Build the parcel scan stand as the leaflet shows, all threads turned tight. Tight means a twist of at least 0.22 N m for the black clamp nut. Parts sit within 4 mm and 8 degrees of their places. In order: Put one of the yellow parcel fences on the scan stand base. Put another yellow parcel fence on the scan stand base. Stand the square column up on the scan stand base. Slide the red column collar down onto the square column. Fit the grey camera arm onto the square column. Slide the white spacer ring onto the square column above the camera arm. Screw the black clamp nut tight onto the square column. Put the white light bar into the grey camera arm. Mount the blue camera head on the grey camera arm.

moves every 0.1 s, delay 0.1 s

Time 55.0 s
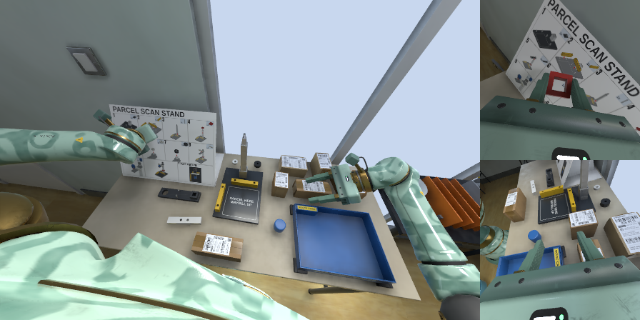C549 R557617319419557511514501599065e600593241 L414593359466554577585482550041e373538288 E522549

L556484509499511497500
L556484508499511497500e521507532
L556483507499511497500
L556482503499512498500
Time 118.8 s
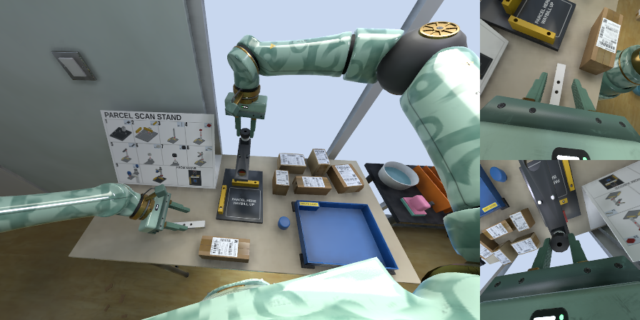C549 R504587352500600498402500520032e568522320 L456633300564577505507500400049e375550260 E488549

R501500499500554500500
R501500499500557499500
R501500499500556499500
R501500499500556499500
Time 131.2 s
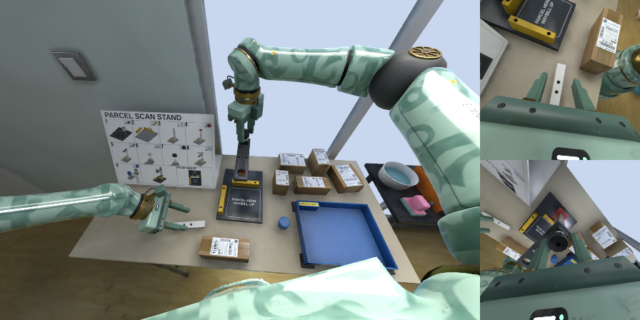C549 R505587352500600498552502586043e570529321 L456633300564577505507500400049e375550260 E488549

R501500501500444501500
R501499501500444501500
R500499500500444500500
R500499500500444500500
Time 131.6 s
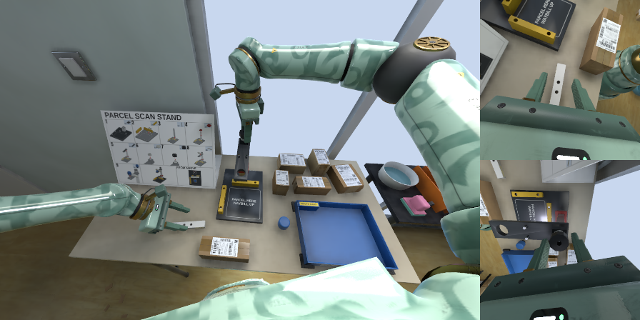C549 R505587352500600498484502599043e570526321 L456633300564577505507500400049e375550260 E488549

R499500500500444501500
R500500500500444501500e500499500
R500499499500444500500
R500499499500455500500
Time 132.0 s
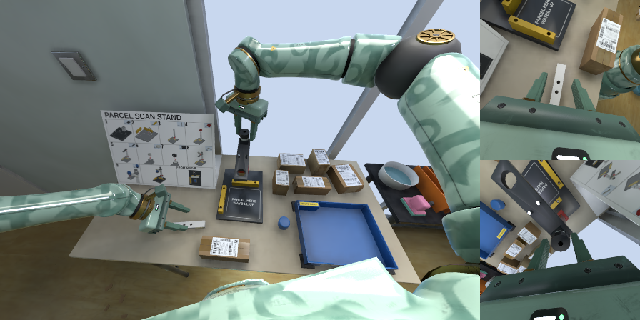C549 R505587352500600498413501549043e569523321 L456633300564577505507500400049e375549260 E488549

R499499500500476500500
R500500500500494500460
R500500500500500500460
R501500499500512500467
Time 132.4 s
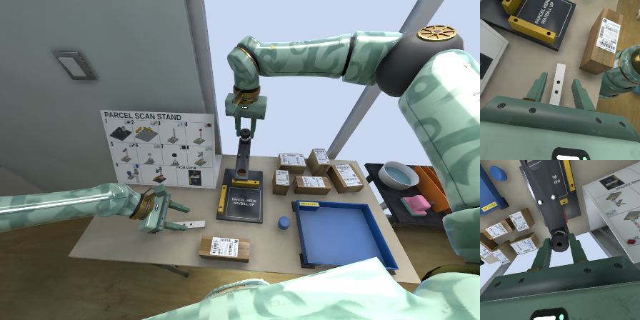C549 R505587352500600498402500520033e568522321 L456633300564577505507500400049e375549260 E488549

R501500499500533500500
R501500499500549500500
R501500499500554499500
R501500499500556499500
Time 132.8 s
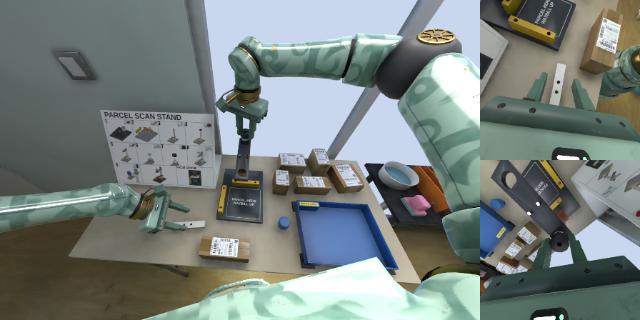C549 R505587352499600498417501556033e569524321 L456633300564577505507500400049e375549260 E488549

R501500499500556499500
R501500499500555499500
R500500498500555499500
R500500498500555499500
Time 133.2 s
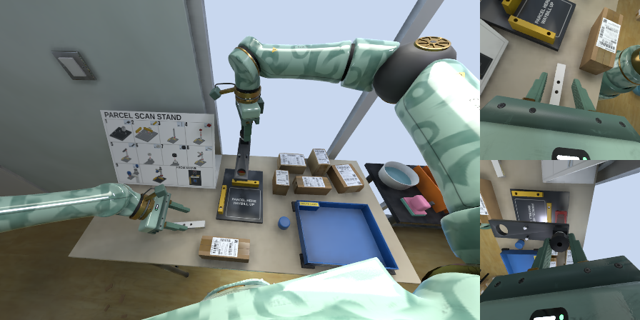C549 R505587352500600498491502600033e570526321 L456633300564577505507500400049e375549260 E488549

R500500499500555499500
R500500499500555499500
R500500499500555499500e500511501
R500500499500555499500
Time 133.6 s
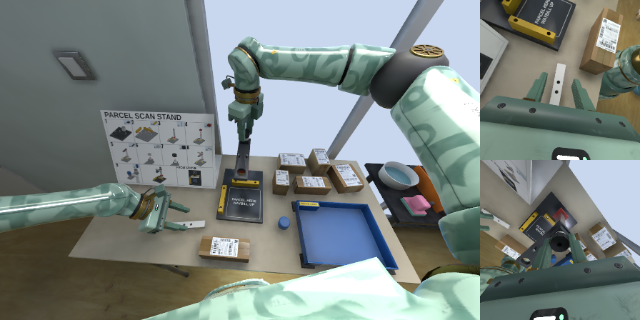C549 R505587351500600498565502576033e570528321 L456633300564577505507500400049e375549260 E488549

R500500499500555499500
R500500499500556499500
R500500500500556499500
R501500500500555498500
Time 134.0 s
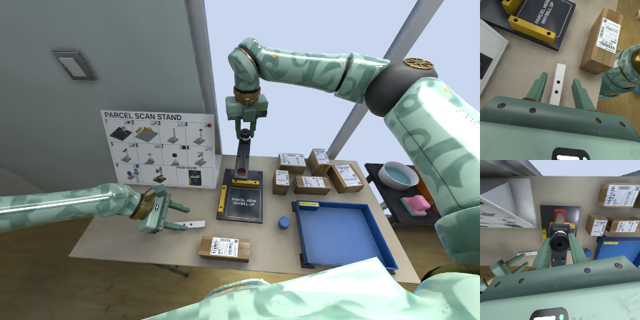C549 R504587351499600498600501507033e570533322 L456633300564577505507500400049e375550260 E488549

R501500500500555498500
R500500499500555498500
R500500499500556498500
R500500499499556499500
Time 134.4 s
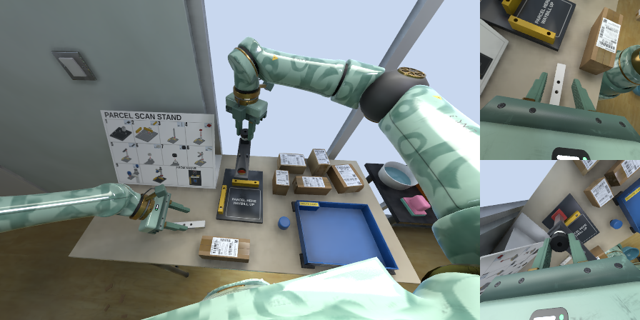C549 R504587352499600499581500442033e570536322 L456633300564577505507500400049e375550260 E488549

R501500499499556499500
R501500499499544499500e497511500
R501500499499523499500
hold
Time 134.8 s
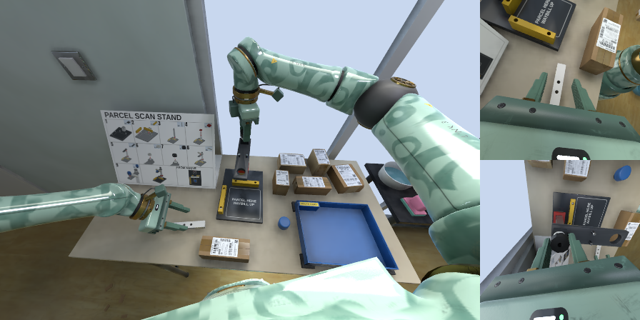C549 R504587352500600499518499402034e569540322 L456633300564577505507500400049e375550260 E488549

hold
R500500498500513500500
R500500499500523500500
R501500499499518500500
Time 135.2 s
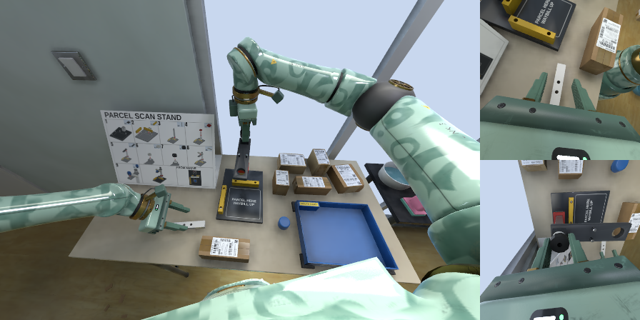C549 R504587352500600499510499400033e569541322 L456633300564577505507500400049e375550260 E488549

hold
hold
R502500498499502499514
hold
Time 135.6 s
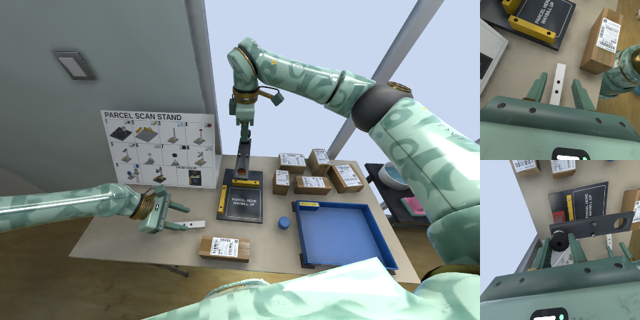C549 R504587352499600499495499400032e569542322 L456633300564577505507500400049e375550260 E488549

R501500499
R500499500500500500500
hold
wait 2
R500489500 L499510499
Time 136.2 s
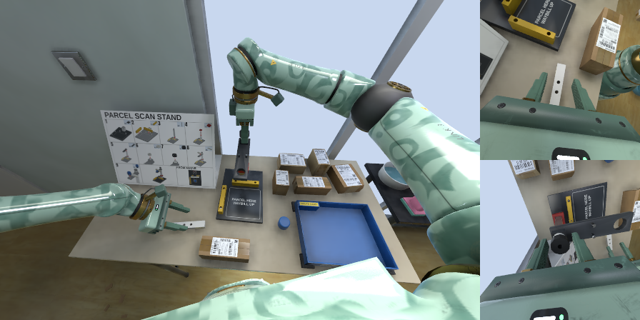C549 R504587352500600498494498400046e569542322 L456633300564577505507500400049e375550260 E488549

R502480502 L499520499
R509477510 L499524499
R517481520 L499522499
R526488530 L499519499
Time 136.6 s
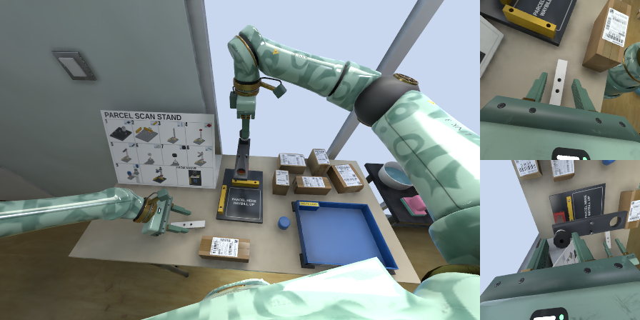C549 R506581354500600499494499400046e569538322 L455640300564577504507500400049e376554260 E488549

R533496534500500500506 L500515500500500501460
R541499525 L500509500500500501460
R546499511500500500508 L500503500501500500460
R544500493 L500500499501499500479
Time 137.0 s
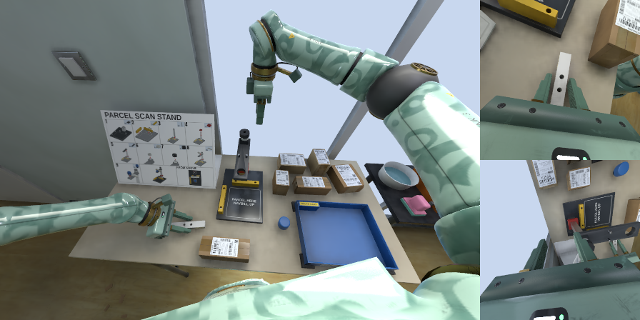C549 R516578365500600498494498400052e574534321 L455646300563577504507500400032e378558261 E488549

R537500481500500500504
R526500479
R517500483
R508500490
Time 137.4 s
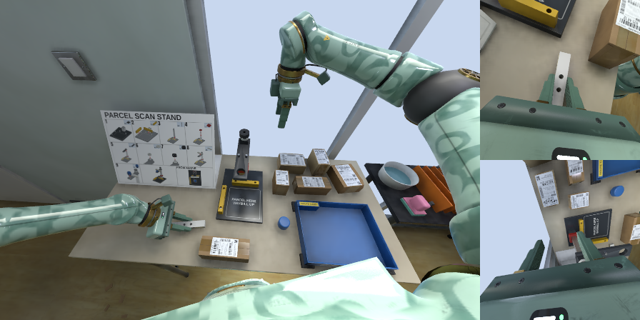C549 R534578361499600498494498400064e589535317 L455646300563577505508501400022e377558260 E488549

hold
hold
hold
hold
L500489499
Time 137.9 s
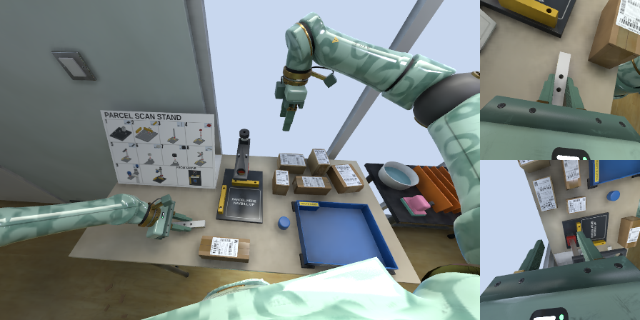C549 R536578358500600498494498400064e592535315 L455646300563577505508501400022e377558260 E488549

L500477499
L500462500
L500452499
L500447499499501500500
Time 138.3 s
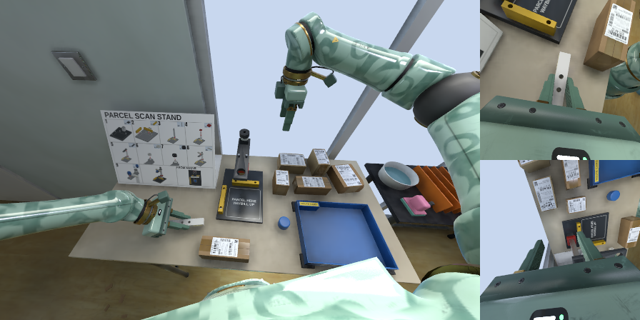C549 R536578358500600498494498400064e592535315 L455638299563577506508501400022e375552259 E488549

L501445499e492468492
L501445499e493468491
L501445499
L501446499
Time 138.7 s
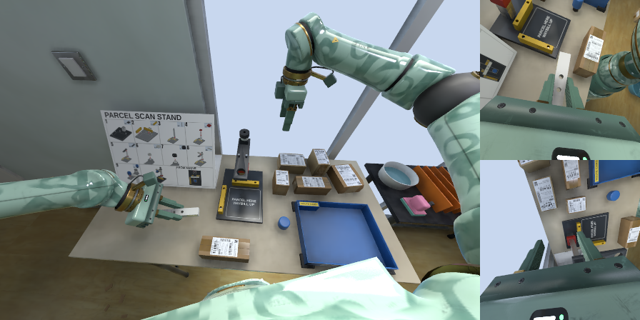C549 R536578358500600498494498400064e592535315 L455615299563577505507500400022e371539255 E488549

L502446501
L508448505500501500500
L517451511500502500500
L528464519500503500500
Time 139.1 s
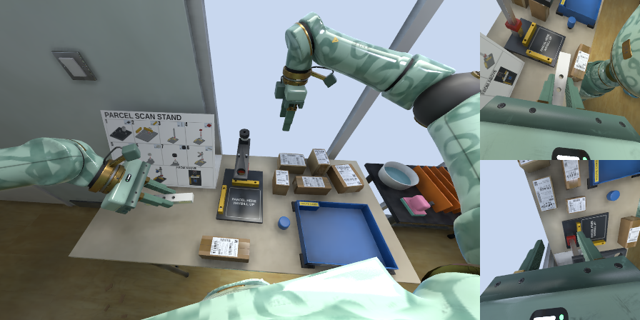C549 R536578358500600498494498400064e592535315 L456596300563577505508500400022e370529252 E488549

L536476526500503499500
L541488530500504499500
L543495532500504499500
L544499532501504500500
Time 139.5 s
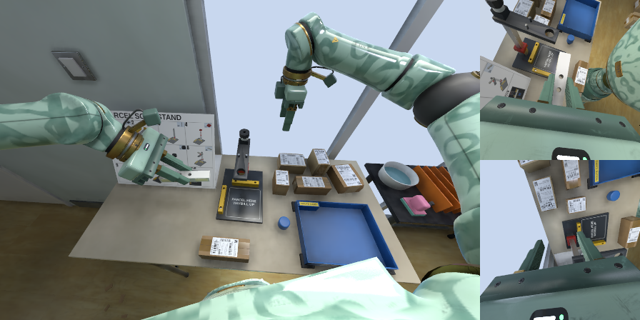C549 R536578358500600498494498400064e592535315 L470582310563577501502500400022e380522266 E488549

L544500532501503500500e540501538
L544500532501503499500e543503535
L543500532501503499500e545505532
L541500531501503500500
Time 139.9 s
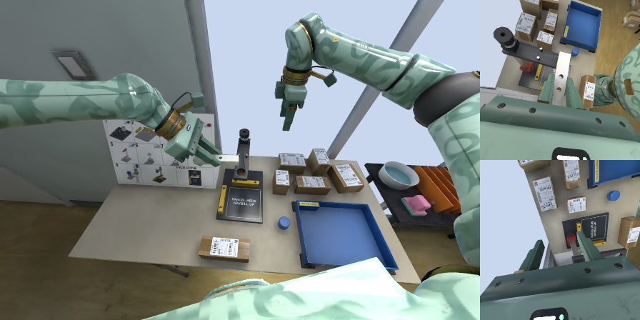C549 R536578358500600498494498400064e592535315 L488582324563577497496500400022e397523283 E488549

L537502527501503500500
L526507519
L513512510
L504509504501500499500
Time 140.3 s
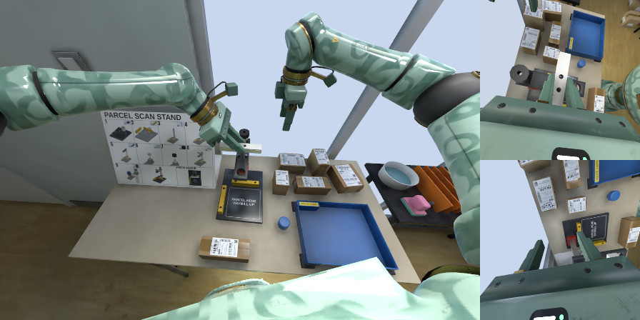C549 R536578358500600498494498400064e592535315 L502583334563578495492500400022e413526292 E488549

hold
L499500500
hold
hold
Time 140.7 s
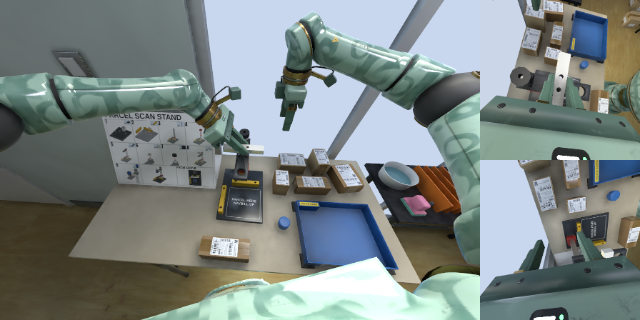C549 R536578358500600498494498400064e592535315 L504585336564577495492501400022e414528293 E488549

hold
hold
L500500500
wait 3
L499500498
L498501498501501500500
L498506498
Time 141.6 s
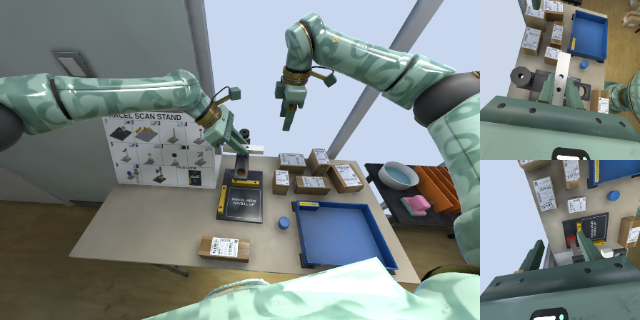C549 R536578358500600498494498400064e592535315 L504586336564577495492501400022e414528293 E488549

L499510499
L500512500
L501511500
hold
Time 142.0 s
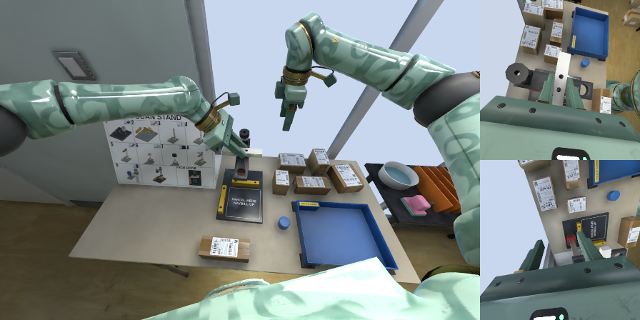C549 R536578358500600498494498400064e592535315 L503589335564577495491501400022e414531293 E488549

L500502499
hold
hold
L500502500
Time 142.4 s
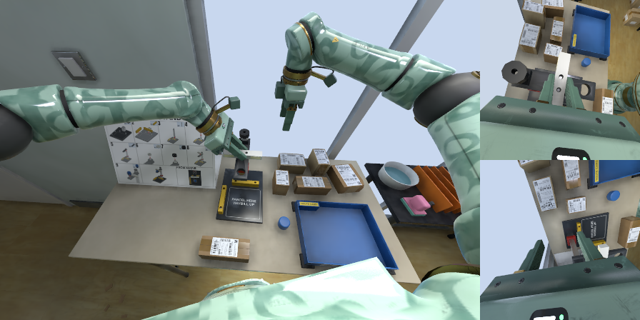C549 R536578358500600498494498400064e592535315 L503591335564577495491502400022e414532293 E488549

L500504501
L500504500
hold
hold
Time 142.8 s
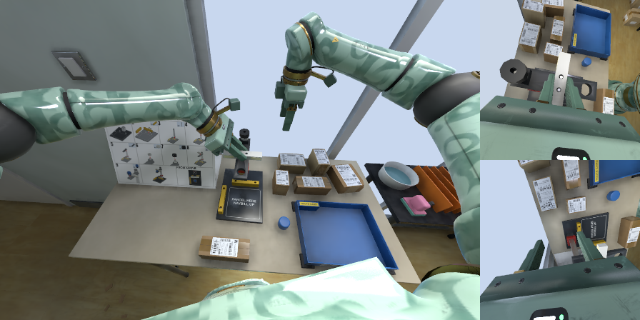C549 R536578358500600498494498400064e592535315 L503592336564577495491501400022e414533293 E488549

L500500500
hold
L500501500
L500503500
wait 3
L500501499
L499500499500500500514
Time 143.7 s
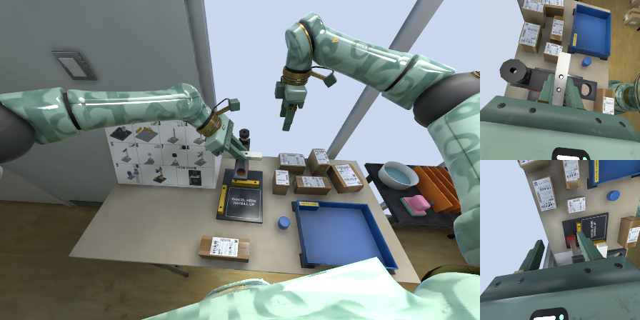C549 R536578358500600498494498400064e592535316 L503593336564577495491501400022e414533293 E488549

L499499499
hold
hold
hold
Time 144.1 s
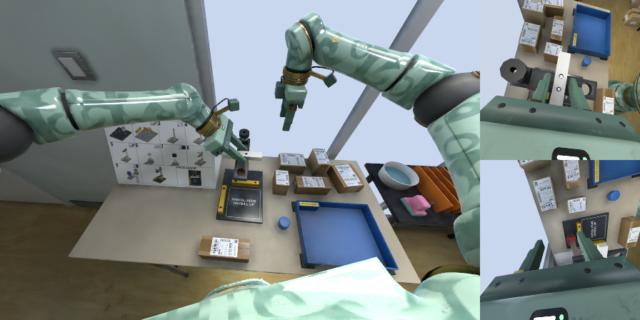C549 R536578358500600498494498400064e592535315 L503592335564577495491501400036e414533293 E488549

hold
R500501498501496500500 L498490499
R500503496502492501500 L494480499
R500505493503487501500 L490474496
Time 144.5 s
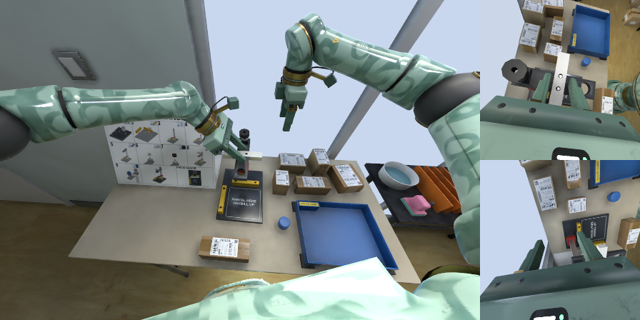C549 R536579358500600499498499400064e592535315 L502590335564577495491502400036e413532293 E488549

R500506492504484501500 L486476490
R500507492504482502500 L480489479
R500507492503481502500 L475503469
R500507491503481502500 L472512463e466494479
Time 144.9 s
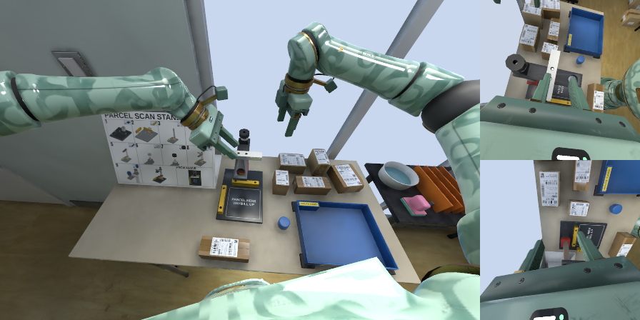C549 R536582355497600504521504402064e596537313 L495583329564577496491502400036e406526289 E488549

R500508491504481502500 L471514461e466497477
R500508491504482502500 L472515460
R500508491504482502500 L472516460
R499507490504481502500 L473515463
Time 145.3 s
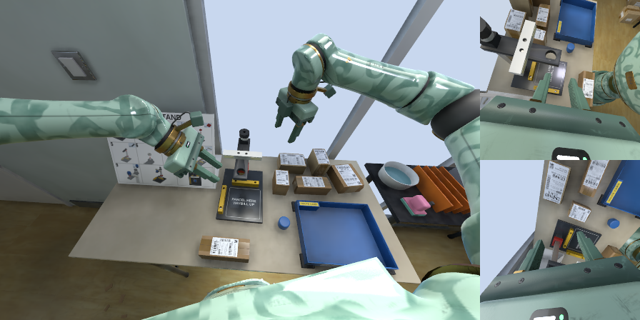C549 R536584352493599507543510410064e601540311 L485588315564577496491502400036e392525280 E488549

R500508490504481502500 L476514466
R500508490504481502500 L482511474
R500509490504482501500 L488507482
R500508490504482501500 L493504491500500501500
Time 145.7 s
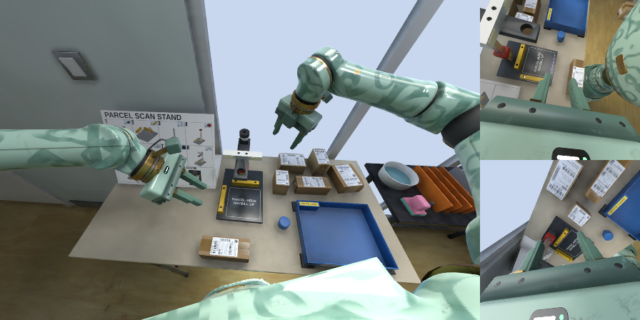C549 R536588348488599511566516426064e605542308 L475594302564577496491502400036e381527270 E488549

R500509490504481502500
R500509490505481502500
R500509489505482502500
R500509489505482502500
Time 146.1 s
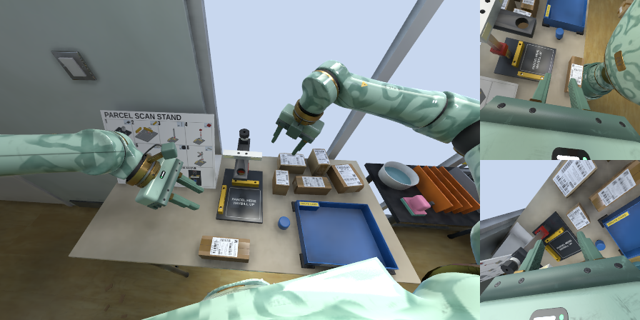C549 R536592344482597514584523451064e609544304 L474595300564577496491502400036e380527268 E488549

R499509489505482502500
R500509489505482502500
R500509488505481502500
R500509488505481502500
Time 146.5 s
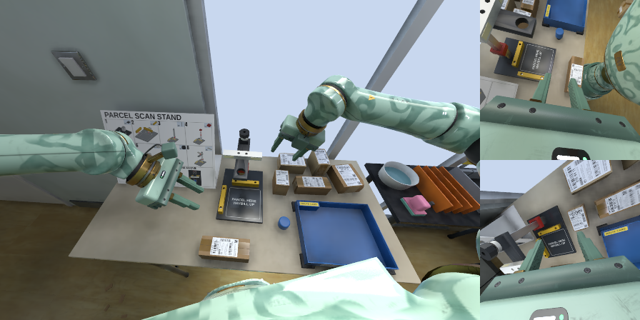C549 R536596339475596515593528476064e614546300 L474595300563577496491502400036e380527268 E488549

R499510487505482502500
R500510487505482502500
R500510487505482502500
R500511487506482502500
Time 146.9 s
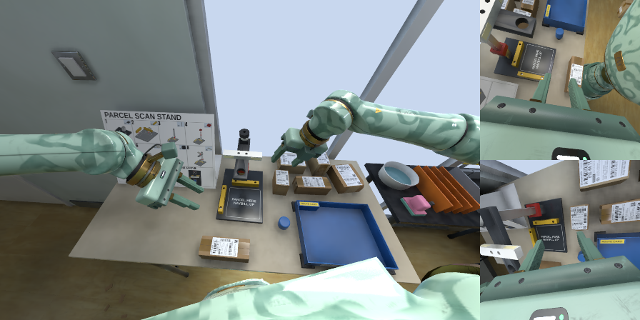C549 R535600335469594515595531500064e617547296 L474595300563577496491502400036e380527268 E488549

R500511487506482502500
R500511487506482502500
R500511486506482502500
R500511486506482502500
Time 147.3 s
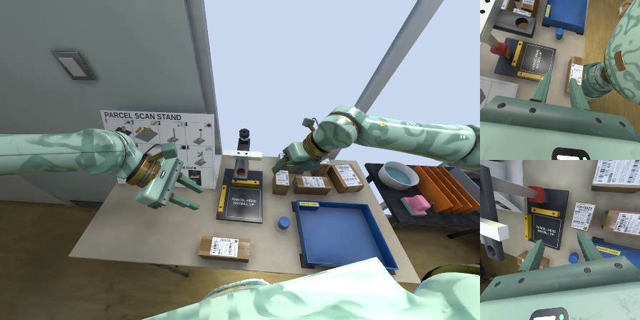C549 R535604330463592514590532528064e621549291 L474595300563577496491502400036e380527268 E488549

R500510486507482502500
R500511485507482503500
R500512485507483503500
R500512485507483503500
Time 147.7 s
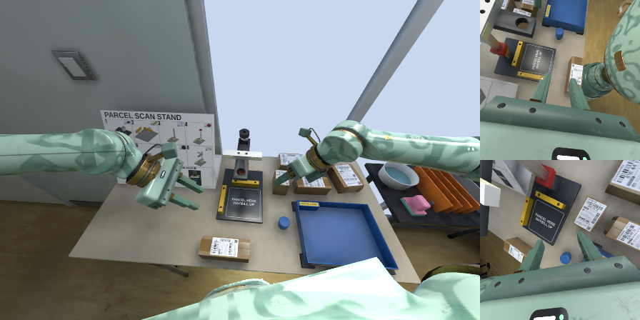C549 R535609324457589512579531553064e624549287 L474595300563577496491502400036e380527268 E488549

R500512485507482502500
R500512485508483502500
R500512484508483503500
R501512483508483504500
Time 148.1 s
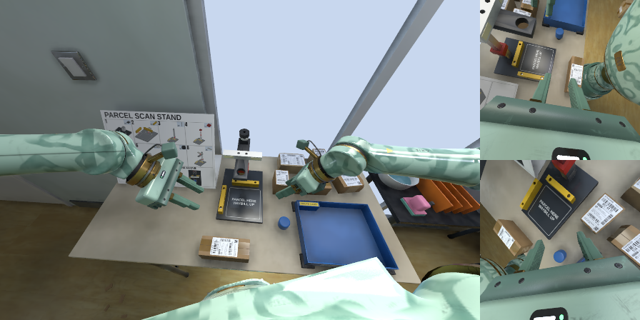C549 R535615317450586509559526577064e626550283 L474595300563577496491502400036e380527268 E488549

R501512484508483504500
R500513484509484503500
R500513484509484503500
R500513483510484504500
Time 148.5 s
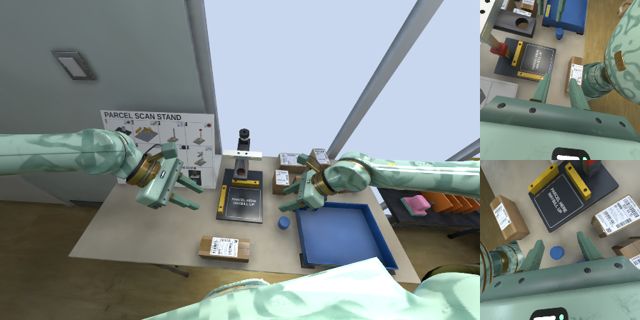C549 R535620310444582507537518591064e628550279 L474595300563577496491502400036e380527268 E488549

R500514483510484504500
R500513483509485503500
R500512484509486503500
R501509488507489503500
